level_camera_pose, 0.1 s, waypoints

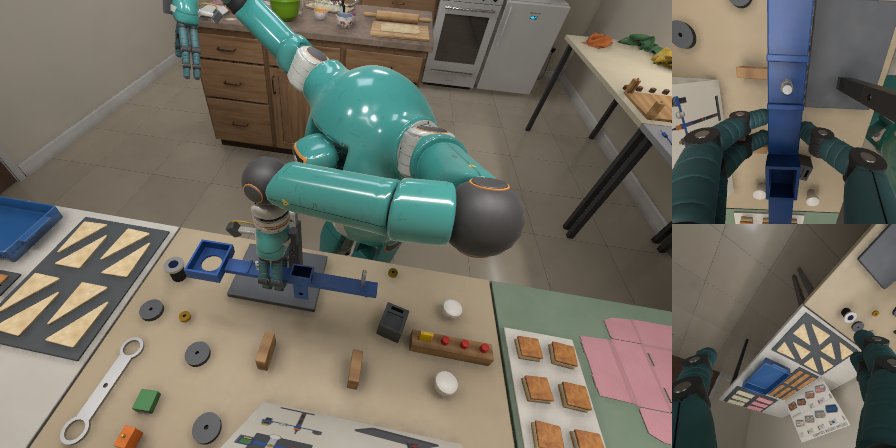R -368 351 878, -24 96 -13, 49 0 -87, 126, tips 0 -75 146, 12 74 147, -12 74 147. L -90 557 385, 0 100 -1, 18 1 98, 24, tips 0 21 145, 12 -20 146, -12 -20 147. Base. Camera 805, 3 73 68, 100 -4 0
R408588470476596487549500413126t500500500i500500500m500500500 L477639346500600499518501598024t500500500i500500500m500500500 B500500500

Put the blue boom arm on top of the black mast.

L472627354500600500519500598010t500478490i500517493m500519493
